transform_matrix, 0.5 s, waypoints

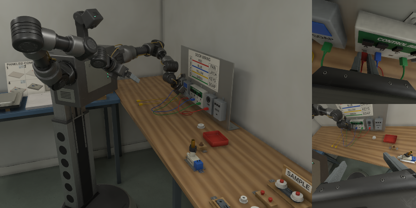R 371 -90 1210, 22 77 -60, 95 -31 -4, 110. L 448 569 916, 50 48 -72, 70 -72 0, 17. Base. Camera 1073 -1231 1568, -41 84 -35, 90 43 -2
right matrix: 0.221 0.949 0.224 0.371 0.563 -0.311 0.766 -0.090 0.797 -0.043 -0.603 1.210; gripper: 0.110
left matrix: 0.519 0.696 0.496 0.448 0.502 -0.718 0.482 0.569 0.692 -0.001 -0.722 0.916; gripper: 0.017
base: 0.000 0.000 0.000

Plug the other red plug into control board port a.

right matrix: 0.224 0.949 0.222 0.375 0.566 -0.312 0.763 -0.085 0.794 -0.045 -0.607 1.209
left matrix: 0.498 0.707 0.502 0.452 0.498 -0.707 0.502 0.576 0.709 0.000 -0.705 0.915; gripper: 0.000
